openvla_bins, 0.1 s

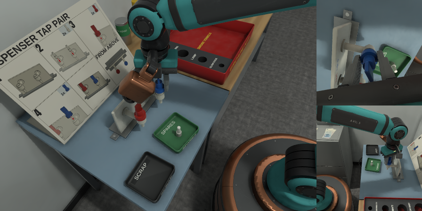R 3 -57 636, 8 62 78, 99 2 -11, 32. Camera 577, -8 -62 -78

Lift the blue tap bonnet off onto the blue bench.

131 122 121 128 130 130 0
